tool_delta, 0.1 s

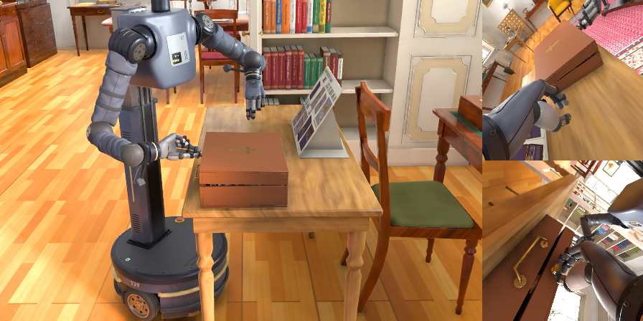R -159 625 1557, 99 13 1, -1 0 100, 8, tips 16 34 123, 25 63 126, 6 51 125, -10 43 56, -22 42 51. L 27 600 1886, 0 100 0, -5 0 100, 16, tips 15 -32 124, 24 -62 125, 6 -62 125, -10 -40 66, -21 -39 59. Base. Camera 742, -1 39 92, 100 2 0

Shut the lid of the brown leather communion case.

R505500500500499500492t503513495i496483494m499495496r500499500l500500500 L500500500t500500500i500500500m500499500r500500500l500500500 B500500500
